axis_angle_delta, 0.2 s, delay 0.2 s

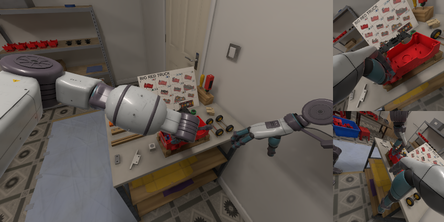R 533 -361 160, 0 0 -100, 29 96 0, 119, tips 21 -14 152, 30 130 154, 6 130 154. L 618 -39 105, 2 -2 -100, -94 -35 -1, 0, tips 22 -48 153, 33 -67 155, 10 -66 154. Base. Camera 195 2 661, 76 2 -66, 2 -100 0

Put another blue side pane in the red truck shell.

right position: 0.0 0.0 0.0; rotation: 0.11 -0.99 -0.08 0.1; thumb: 0.0 0.0 0.0; index: 0.0 0.0 0.0; middle: 0.0 0.0 0.0
left position: -0.1 0.0 -0.3; rotation: 0.01 0.95 -0.32 0.1; gripper: 0.1; thumb: 0.2 -1.6 -0.6; index: -0.1 0.7 -0.3; middle: -0.1 0.8 -0.4
base: 0.0 0.0 0.0
